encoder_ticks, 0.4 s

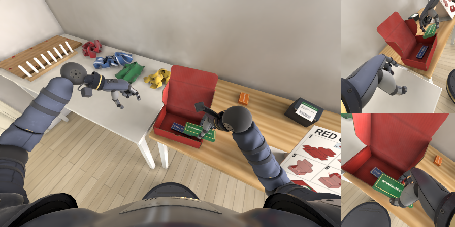R joints 12 26 -26 139 23 -108 64, 385 -131 930, -15 32 -93, 94 -24 -24, 34, tips 15 11 125, 15 77 125, 7 45 63, -10 42 56, -22 42 51. L joints 37 49 -31 104 89 -73 -25, 500 183 981, -8 -21 -97, -48 86 -14, 45, tips 15 -5 124, 15 -88 126, 7 -43 74, -10 -40 66, -21 -39 59. Torso joints 729. Base. Head 0 55. Camera 122 -1 1430, 57 0 -82, 0 -100 0
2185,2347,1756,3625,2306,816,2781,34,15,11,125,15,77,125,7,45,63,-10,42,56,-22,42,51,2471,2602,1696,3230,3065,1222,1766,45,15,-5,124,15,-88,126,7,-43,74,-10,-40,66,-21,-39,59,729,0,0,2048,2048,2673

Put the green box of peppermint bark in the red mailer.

2273,2234,1576,3528,2081,824,2848,19,16,24,124,16,66,124,7,45,63,-11,42,56,-21,42,51,2471,2602,1696,3231,3064,1222,1768,45,15,-5,124,15,-88,126,7,-43,74,-10,-40,65,-21,-39,58,729,0,0,2048,2047,2673
